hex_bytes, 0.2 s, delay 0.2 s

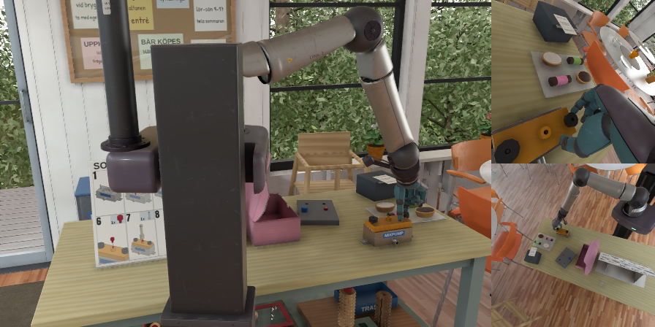R 452 509 1177, 0 100 -1, 57 0 82, 25, tips 15 19 124, 15 75 126, 6 43 74, -10 41 65, -21 39 59. Base. Camera 589, -1 28 96, 100 2 0

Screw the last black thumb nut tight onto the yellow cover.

7C8793807800800800BC9800800800800800800800800800800800800800800800800800800
